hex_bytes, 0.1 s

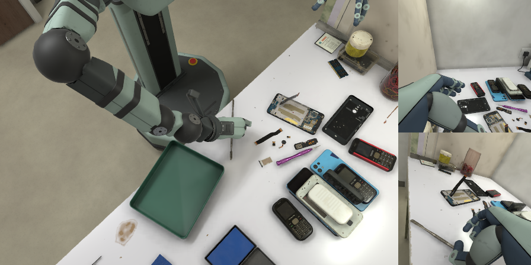R 44 777 374, 11 90 42, 99 -8 -10, 10, tips 14 23 90, 14 55 92, 5 37 62, -9 34 56. L 282 563 552, -38 66 -65, -86 -1 50, 81, tips 13 10 103, 18 -89 104, 3 -89 105, -11 -90 102. Camera 803, -6 91 41, 100 7 0

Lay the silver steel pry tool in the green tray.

8047FE81A8108047E8DEA800800800800800800800800800800800800800800800800800800000800800800800800800800800800800800800
